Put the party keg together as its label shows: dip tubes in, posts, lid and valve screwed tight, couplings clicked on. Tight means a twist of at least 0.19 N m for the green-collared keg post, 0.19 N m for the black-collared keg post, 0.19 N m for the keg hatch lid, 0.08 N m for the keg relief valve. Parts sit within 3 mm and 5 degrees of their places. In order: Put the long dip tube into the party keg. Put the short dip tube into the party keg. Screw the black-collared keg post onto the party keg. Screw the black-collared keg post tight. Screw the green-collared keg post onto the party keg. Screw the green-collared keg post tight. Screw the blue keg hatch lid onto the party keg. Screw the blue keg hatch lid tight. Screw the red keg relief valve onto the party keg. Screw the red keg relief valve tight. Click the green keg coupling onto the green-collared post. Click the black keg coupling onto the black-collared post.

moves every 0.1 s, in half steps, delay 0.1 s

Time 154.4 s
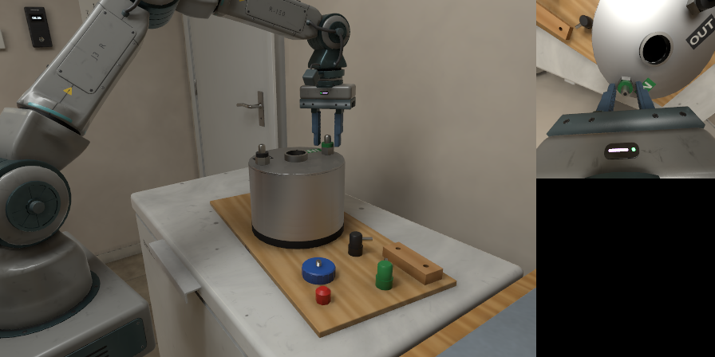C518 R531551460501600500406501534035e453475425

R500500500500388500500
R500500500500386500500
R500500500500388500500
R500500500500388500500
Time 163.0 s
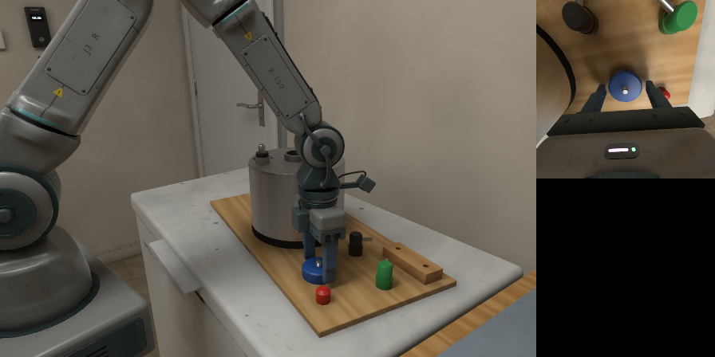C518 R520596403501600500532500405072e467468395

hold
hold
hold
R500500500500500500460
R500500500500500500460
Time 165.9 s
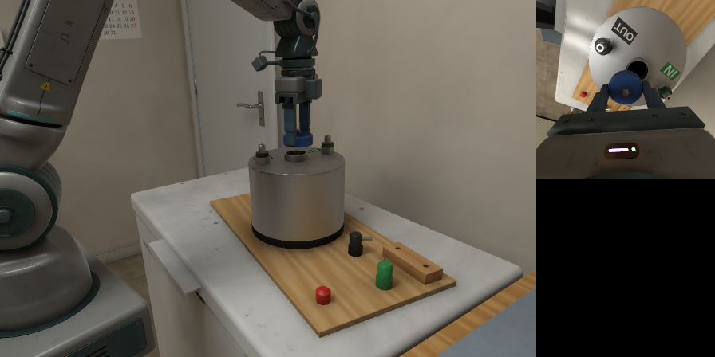C518 R514545448500600500531500595059e452459392

R495516533502446500500
R497518519500470500500
R499516506500488500500
R500508500500496500500
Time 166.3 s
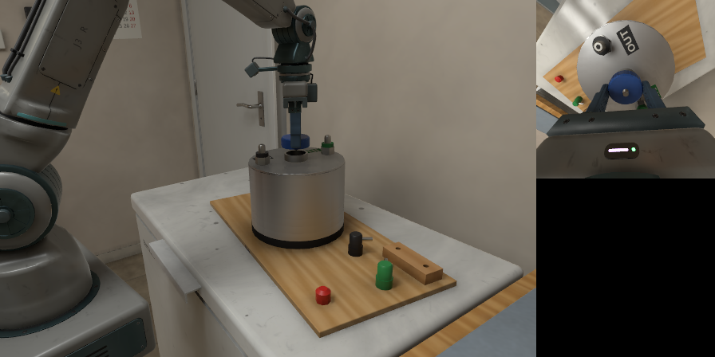C518 R514548453500600500504500600059e455460394

hold
hold
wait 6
R500504500
R500510502
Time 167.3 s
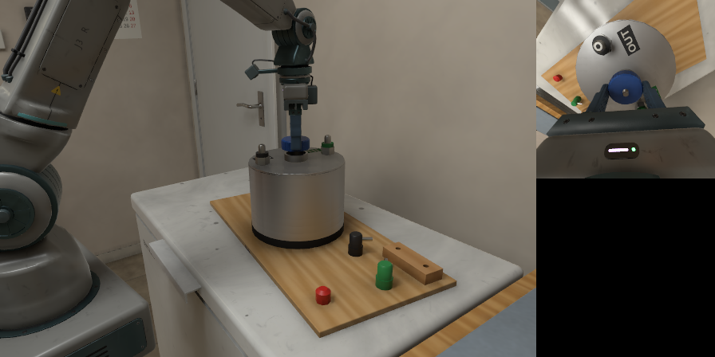C518 R514549453500600500503500600059e455461394

R500514502
R500516500
R500514498
R500510500
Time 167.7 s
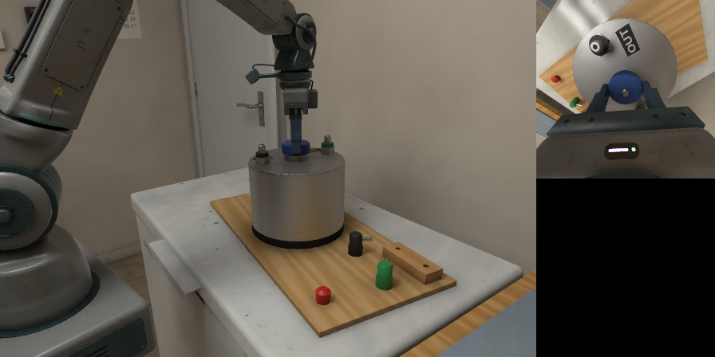C518 R514552453500600500503500600059e456461395

R500508500
R500508500
R500506500
R500506500
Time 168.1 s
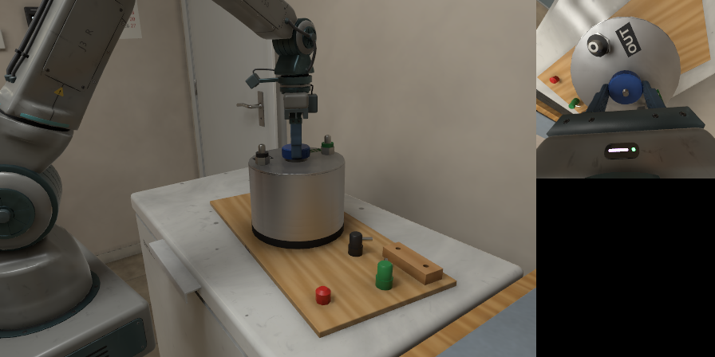C518 R514553453500600500503500600059e457462395

hold
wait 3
R500508500500530500500
R500508500500564500500
R500508500500590500500
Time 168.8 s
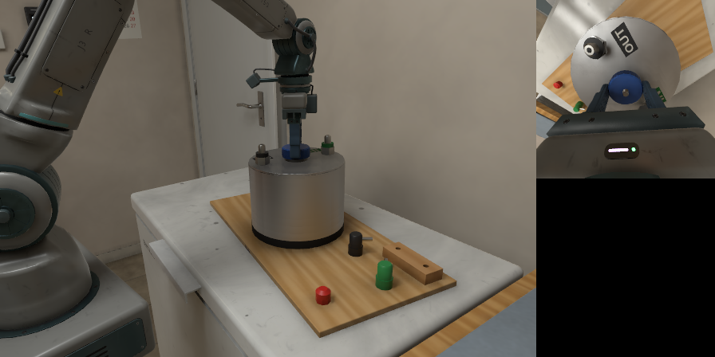C518 R514553453500600500525499597059e456462396

R500508500500606500500
R500508500500614500500
R500508500500616500500
R500508500500616500500
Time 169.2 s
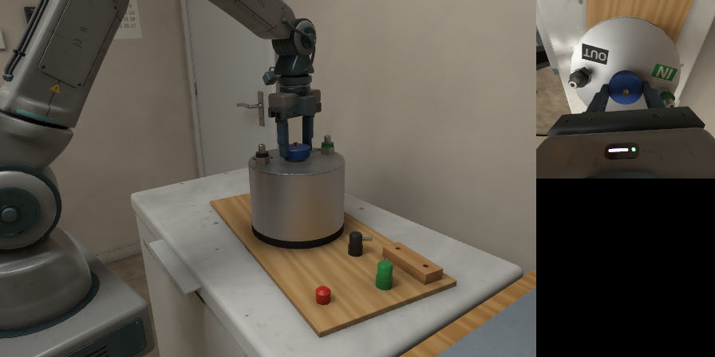C518 R514553453501600501587499549059e453461399

R500508500500616500500
R500508500500616500500
R500508500500616500500
R500508500500616500500
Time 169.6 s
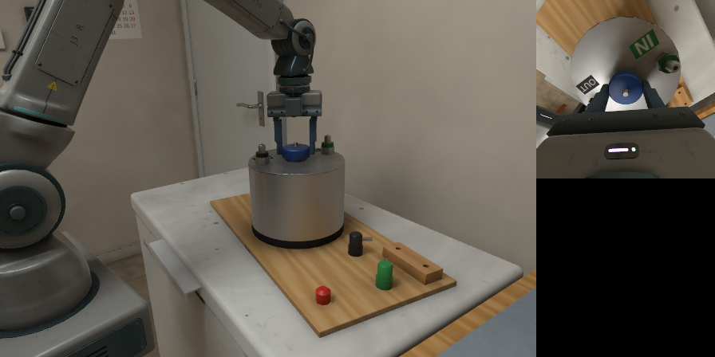C518 R514554453501600501594499466059e450461403

R500508500500616500500
R500508500500616500500
R500508500500616500500
R500508500500616500500
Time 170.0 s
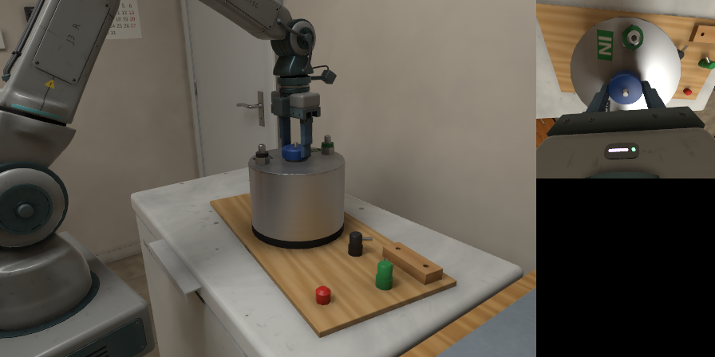C518 R514554453501600500546500411059e448461405

R500508500500616500500
R500508500500616500500
R500508500500616500500
R500508500500616500500
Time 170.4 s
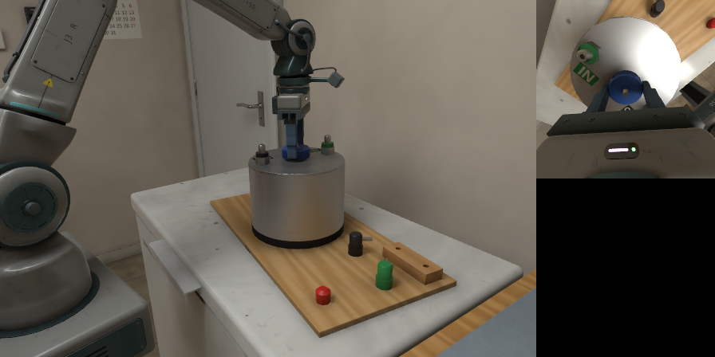C518 R514554453501600500464500407059e445462410

R500508500500616500500
R500508500500616500500
R500508500500616500500
R502508500500616500500
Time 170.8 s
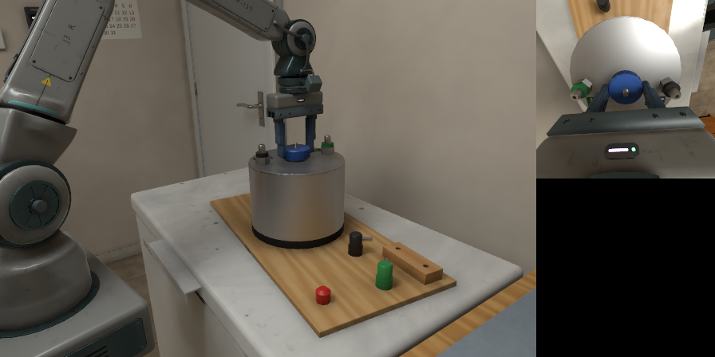C518 R514554453501600500406501466059e442463414

R502508500502616500500
R502508500502616500500
R502508500500608500500
R500508500500568500500
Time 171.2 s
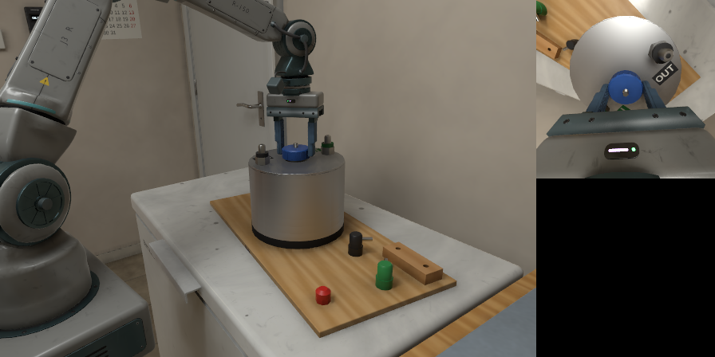C518 R514554453501600500417500555059e438465420

R500506500500526500500
hold
hold
R500500500
hold
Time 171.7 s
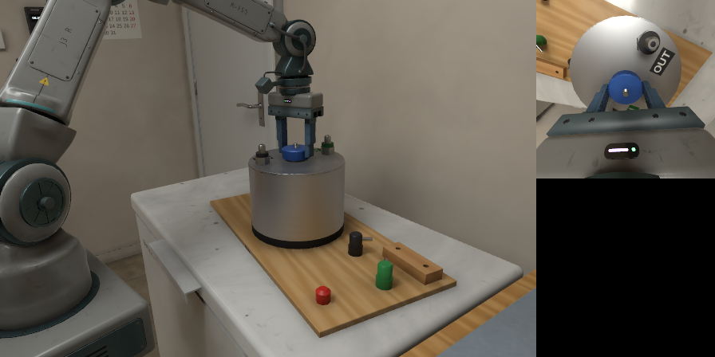C518 R514554453501600500423500564059e437465421

hold
hold
R500500500500500500510
R500502500
R502506500
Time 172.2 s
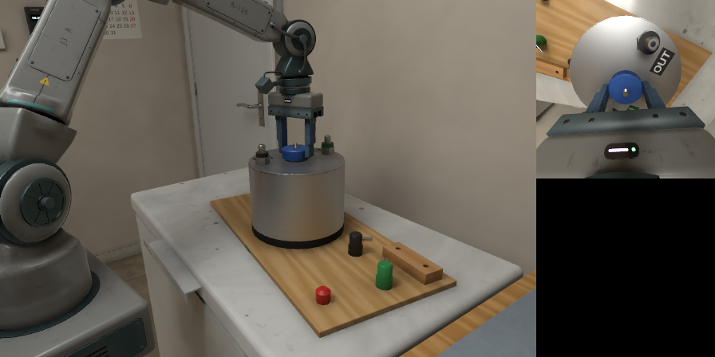C518 R514554453501600500423500564069e437465421

hold
hold
R500500498500476500500
R498500498500446500500
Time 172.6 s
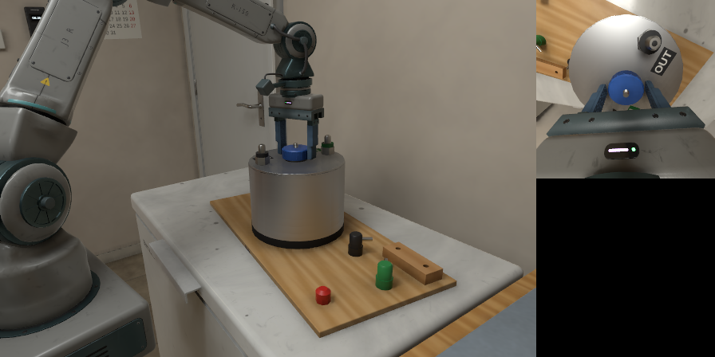C518 R514555453501600500422500563069e438465421

R498500500500418500500
R500498500500398500500
R500498500500390500500
R500498500500388500500
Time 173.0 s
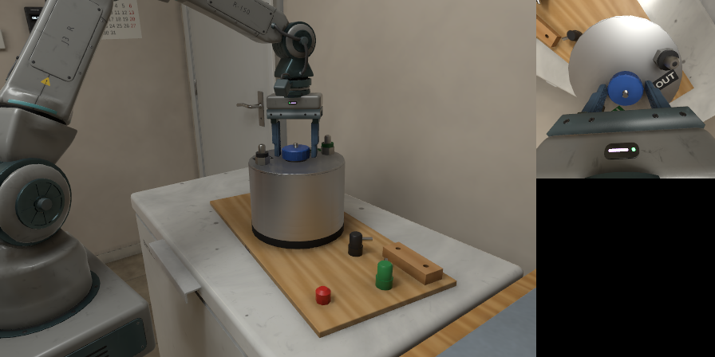C518 R514555453501600500400501503069e441463416

R500498500500388500500
R500498500500386500500
R500500500500386500500
R500500500500388500500
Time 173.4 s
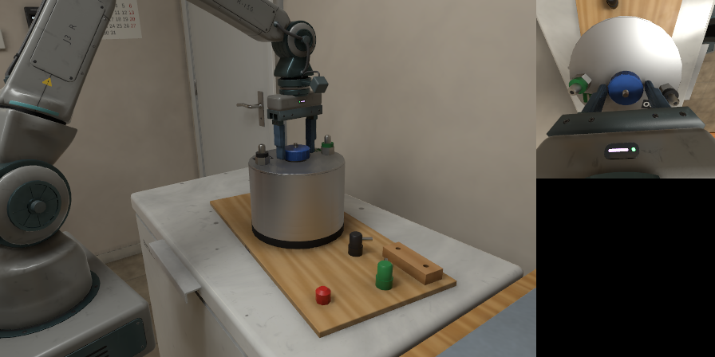C518 R514554453501600500431501427069e444462411

R500500500500388500500
R498500500500386500500
R500500500500386500500
R500500500500388500500
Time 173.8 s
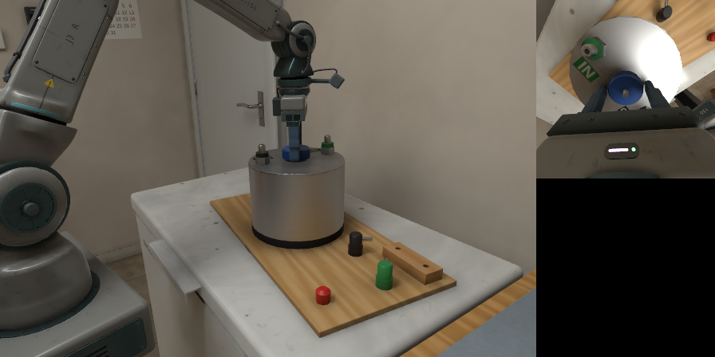C518 R514554453501600500498500400069e446461408

R500500500500388500500
R500500500500388500500
R500500500500386500500
R500500500500386500500
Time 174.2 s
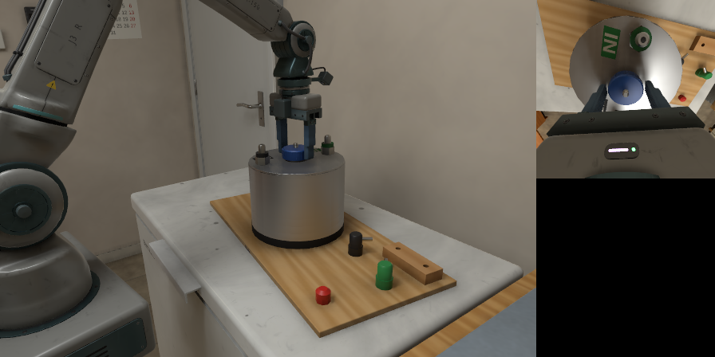C518 R514555453501600501573500431069e449461404

R500500500500388500500
R500500500500388498500
R500500500500388498500
R500500500500386500500
